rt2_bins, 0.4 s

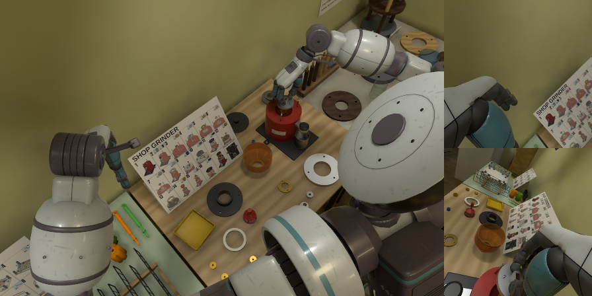R 652 -165 247, -1 0 -100, 3 100 0, 11, tips 22 43 153, 33 77 155, 9 72 154. L 517 479 509, 0 0 -100, -100 0 0, 119, tips 21 14 152, 30 -130 154, 6 -130 154. Base. Camera -4 361 1208, 51 -18 -85, -45 -89 -9

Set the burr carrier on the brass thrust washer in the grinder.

0 138 122 123 128 128 128 255 128 128 128 128 128 128 128 128 128 128 128 128 128 128 128 0 128 128 128 128 128 128 128 128 128 128 128 128
